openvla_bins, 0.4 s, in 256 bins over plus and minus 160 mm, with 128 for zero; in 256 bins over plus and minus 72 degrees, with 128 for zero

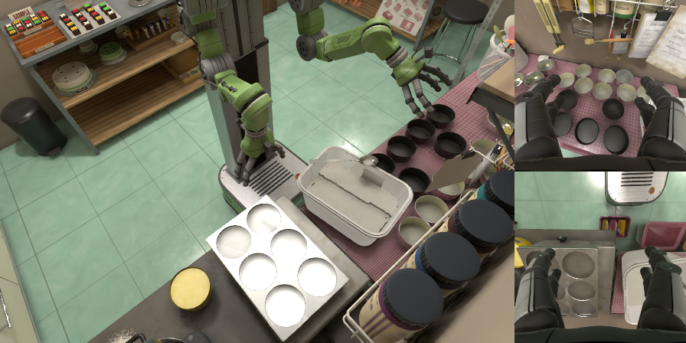R 10 -20 970, 8 57 82, 76 -57 32, 126, tips 18 -74 147, 18 74 147, -18 74 147, -18 -74 147. L 521 -216 947, 72 69 10, -60 68 -42, 117, tips 18 67 147, 18 -66 147, -18 -66 147, -18 66 147. Base. Camera 1032, -8 -57 -82

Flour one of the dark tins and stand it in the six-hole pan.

128 128 128 128 128 128 255 128 128 128 128 128 128 128 128 128 128 128 128 128 128 128 128 128 128 236 128 128 128 128 128 128 128 128 128 128 128 128 137 145 126
